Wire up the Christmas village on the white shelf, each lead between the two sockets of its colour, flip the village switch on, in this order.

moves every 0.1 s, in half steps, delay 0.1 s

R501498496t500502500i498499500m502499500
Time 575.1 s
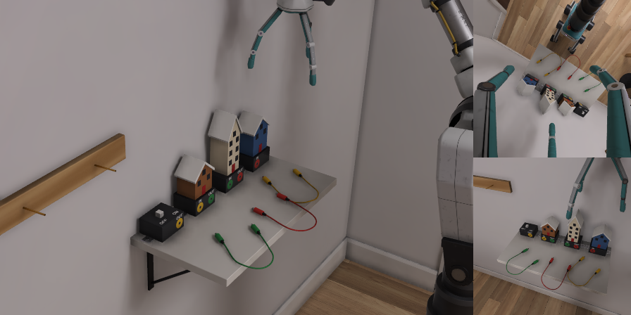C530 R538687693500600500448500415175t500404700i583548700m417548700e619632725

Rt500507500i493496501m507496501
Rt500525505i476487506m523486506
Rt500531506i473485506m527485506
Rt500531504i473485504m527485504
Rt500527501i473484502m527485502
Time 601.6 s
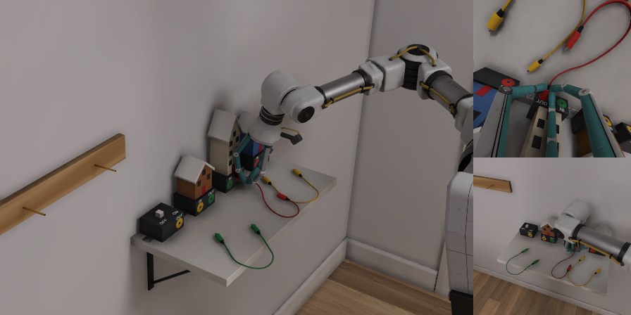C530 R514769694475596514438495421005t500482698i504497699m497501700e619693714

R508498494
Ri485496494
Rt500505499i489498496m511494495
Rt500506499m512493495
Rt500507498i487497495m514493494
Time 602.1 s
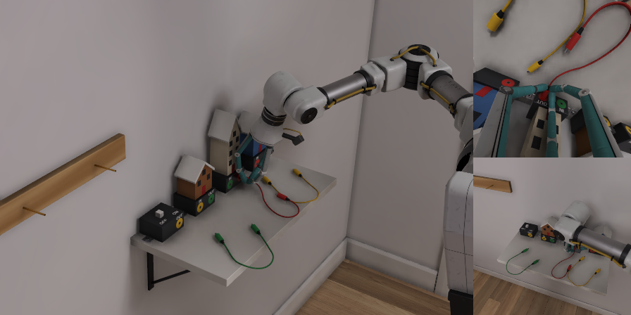C530 R515769694474596514439495421004t500482699i503498699m496502700e620694714

Rt500509497i486496494m516492492
Rt500496500i503505501m499501499
Rt500496500
Rt500496500
Rt500495500
Rt500494501i500501500
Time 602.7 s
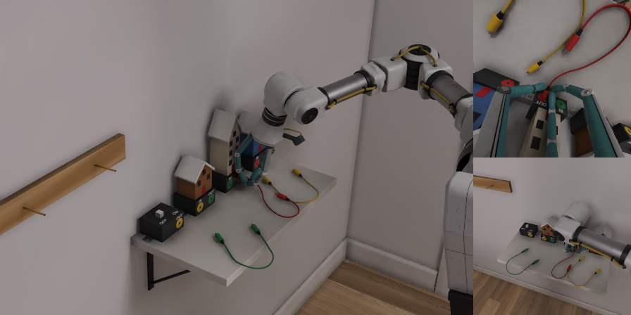C530 R515769694474596514439495421010t500479698i506502700m494503700e620694714

Rt500494501
hold
Rt500498500
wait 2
R510470486e508484502
R518446469500502500500e506470500
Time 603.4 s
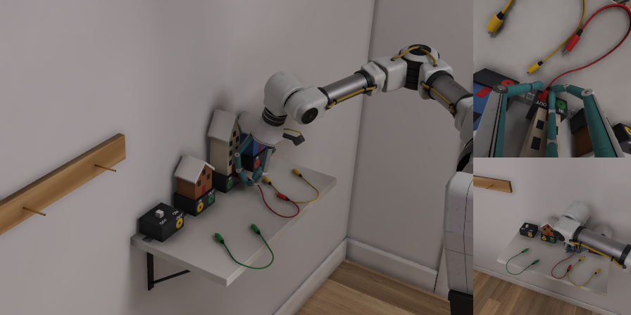C530 R515769694474596514439495421015t500471699i506503700m494503700e620694714

R512434435500510500500
R496440400500520498500
R475460374500530498500
R459476360500536498500e391476448
R451486356500538498500e380478435
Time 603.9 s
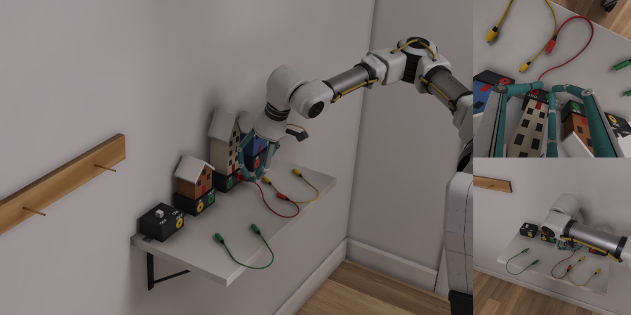C530 R516759682476596516433495426015t500471699i506503700m494503700e615688712

R447490355500540500500e377478424
R447492355500540500500
R447494355498540500500
R447500355498540500500
R450508360498538500500e391500393
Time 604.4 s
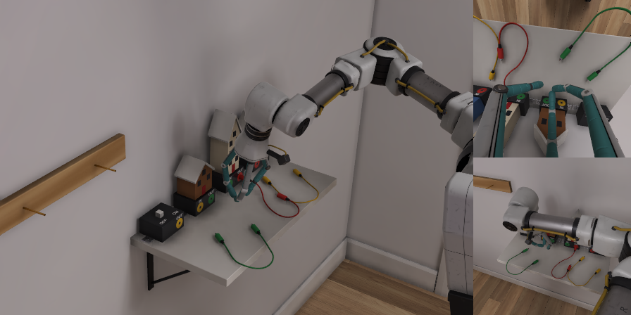C530 R506758655481596522416496446015t500471699i506503700m494503700e591684697

R457524376500534500500
R463538398500528500500
R477542428500520500500
R484536455
R492524473
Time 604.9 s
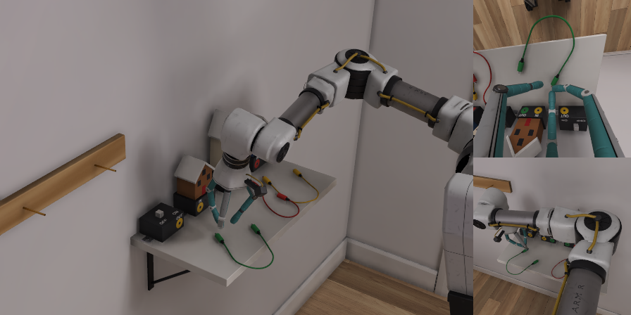C530 R498762633487596525406497466015t500471699i506503700m494503700e573685679

R496512484500502502500
hold
R500502494500502500500
hold
hold
